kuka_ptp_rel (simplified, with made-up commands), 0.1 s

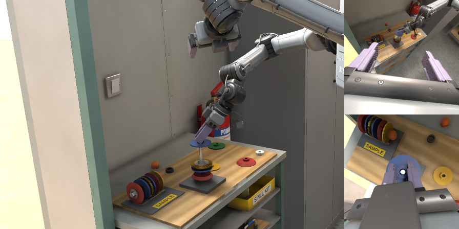R joints 55 67 -73 119 -51 -49 130, 513 -324 204, 62 -10 -78, -16 -99 0, 27. L joints 110 46 -80 85 -64 51 -110, 537 119 613, -3 -84 -54, -100 -2 9, 94. Torso joints 758. Base. Camera 773 1343 835, -9 -95 -30, -99 12 -7

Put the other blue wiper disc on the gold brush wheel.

R: PTP_REL {A1 -1.14, A2 -0.20, A3 -0.70, A4 -0.91, A5 3.07, A6 -0.33, A7 -2.28}
R: GRIP(0.0)
